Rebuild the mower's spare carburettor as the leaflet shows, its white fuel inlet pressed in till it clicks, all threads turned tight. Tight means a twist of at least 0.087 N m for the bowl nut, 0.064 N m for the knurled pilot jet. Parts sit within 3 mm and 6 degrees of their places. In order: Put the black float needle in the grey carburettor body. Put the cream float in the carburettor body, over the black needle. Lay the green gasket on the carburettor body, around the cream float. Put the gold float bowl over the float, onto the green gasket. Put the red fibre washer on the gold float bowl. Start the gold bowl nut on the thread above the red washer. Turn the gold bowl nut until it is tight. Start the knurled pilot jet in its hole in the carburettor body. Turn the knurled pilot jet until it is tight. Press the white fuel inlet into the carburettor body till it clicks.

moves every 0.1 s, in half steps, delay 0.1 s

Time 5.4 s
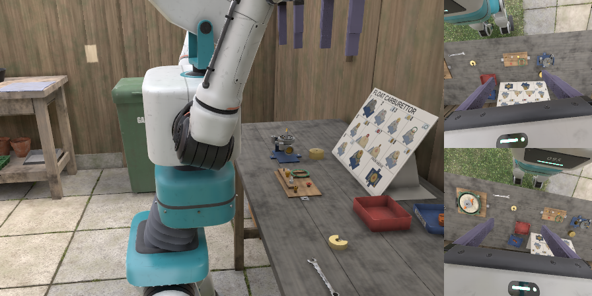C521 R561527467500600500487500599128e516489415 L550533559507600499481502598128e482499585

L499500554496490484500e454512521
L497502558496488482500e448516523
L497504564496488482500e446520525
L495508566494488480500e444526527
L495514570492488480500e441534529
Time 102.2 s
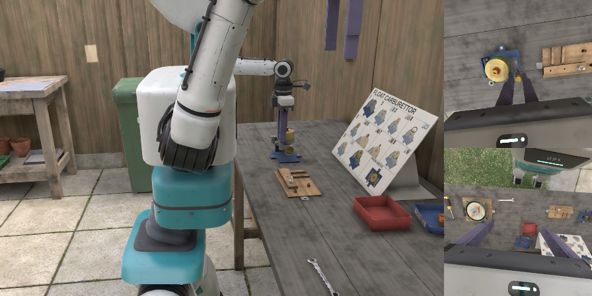C521 R559527456500600500499500600128e507489410 L553624598500600501525501403021e480556616

L500500500500398500500
L500500500500394500500
L500500500500392500500
L500500500500392500500
L500500500500394500500
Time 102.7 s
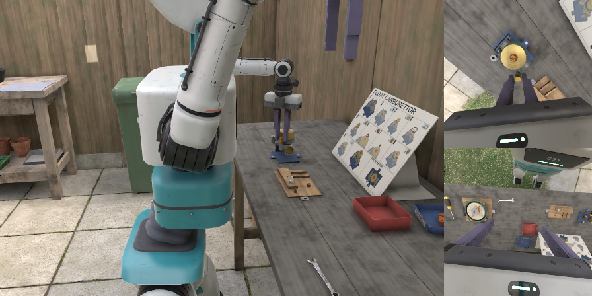C521 R559527456500600500499500600128e507489410 L553624598500600500595500469021e480557616

L500500500502394500500
L500500500502394500500
L500500500500394500500
L500500500500392500500
L500500500500392500500
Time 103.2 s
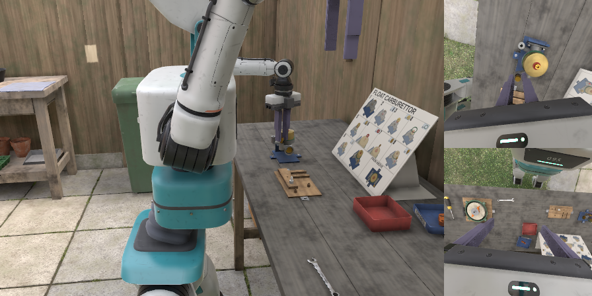C521 R559527456500600500499500600128e507489410 L553624598500600500576500566021e480557616

L500500500500394500500
L500500500500394500500
L500500500502394500500
L500500500502394500500
L500500500500394500500
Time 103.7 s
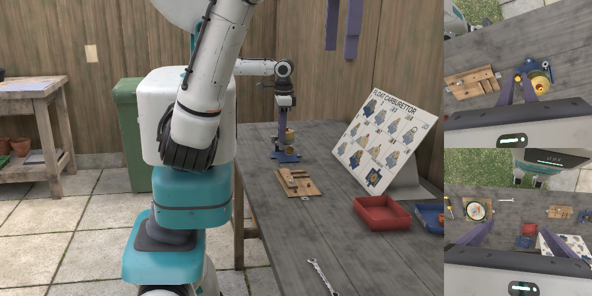C521 R559527456500600500499500600128e507489410 L553624598499600501484499599021e480556616

L500500500500394498500
L500500500500394498500
L500500500500392500500
L500500500500392500500
L500500500500394500500
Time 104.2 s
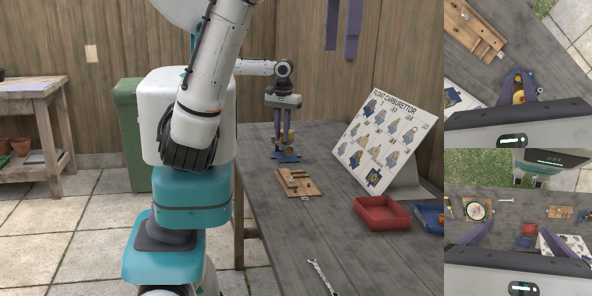C521 R559527456500600500499500600128e507489410 L553624598500600501407500537021e480556616

L500500500500394500500
L500500500500398500479
L500500500500420500500
L500500500500446500500
L500500500500472498500
